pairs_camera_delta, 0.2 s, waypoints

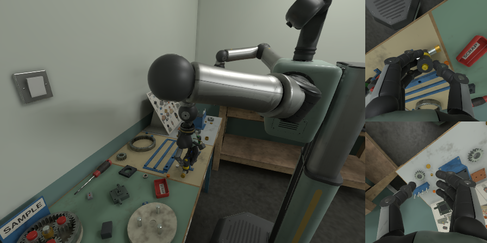R 234 -141 1232, -2 90 43, -74 27 -61, 43, tips 0 -31 145, 23 28 146, 0 29 147, -23 29 146. L 15 178 764, -3 91 40, -78 23 -58, 28, tips 0 22 144, 23 -14 145, 0 -24 147, -23 -14 145. Base. Camera 553, 3 -91 -42

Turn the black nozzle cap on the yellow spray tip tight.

R: position x=+0 y=+0 z=+0 grip=-1 thumb thumb_x=+0 thumb_y=+0 thumb_z=+0 index index_x=+0 index_y=+1 index_z=+0 middle middle_x=+0 middle_y=+0 middle_z=+0 ring ring_x=+0 ring_y=+0 ring_z=+0 | L: position x=+0 y=-1 z=+2 rotation rx=-0.7 ry=+23.6 rz=+10.8 grip=-15 thumb thumb_x=+0 thumb_y=-11 thumb_z=-3 index index_x=+0 index_y=+1 index_z=+0 middle middle_x=+0 middle_y=+9 middle_z=-2 ring ring_x=+0 ring_y=+1 ring_z=+0 | base forward=+0 left=+0 turn_left=+0.0
